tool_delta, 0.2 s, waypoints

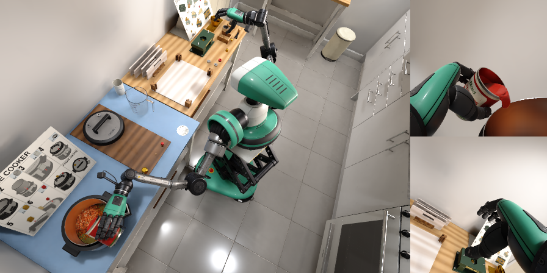R 190 760 1085, -45 86 23, -77 -50 40, 77, tips 15 1 124, 21 92 126, 4 93 125, -13 93 121, -27 93 108. L -281 952 61, -33 53 -78, -11 80 59, 69, tips 16 -8 124, 20 -95 127, 4 -91 125, -12 -91 121, -28 -105 101. Base. Camera 1986, 11 88 45, 99 -13 0

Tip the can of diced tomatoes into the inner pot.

R499500501501500500499t500500500i500500500r500499500l500501500 L524500494515471554485t501477498i500505501m500509500r500500500l500500500 B500500500
